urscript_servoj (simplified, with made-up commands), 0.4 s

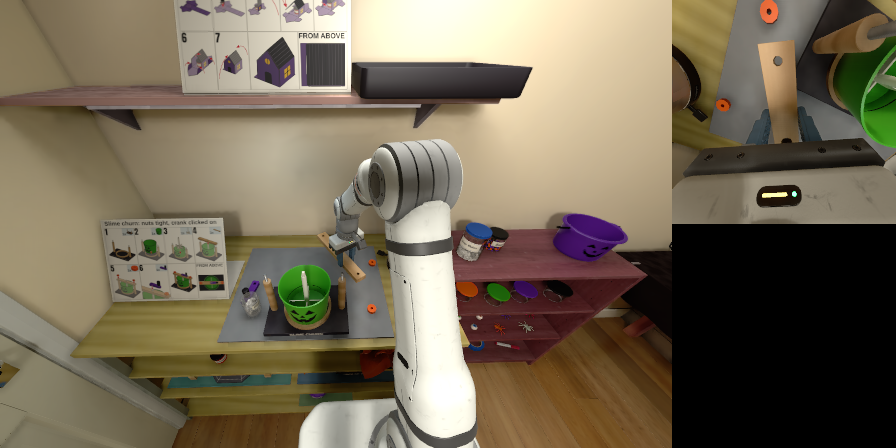R joints -10 27 107 0 46 -20, 558 87 140, 0 -1 -100, -50 87 0, 37. Torso joints 544. Base. Camera 10 146 728, 79 -3 -61, -4 -100 0
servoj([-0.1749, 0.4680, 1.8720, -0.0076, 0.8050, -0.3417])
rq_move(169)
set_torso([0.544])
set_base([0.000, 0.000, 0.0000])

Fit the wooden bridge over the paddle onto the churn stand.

servoj([-0.2618, 0.3501, 1.9048, -0.0050, 0.8952, -0.7517])
rq_move(188)
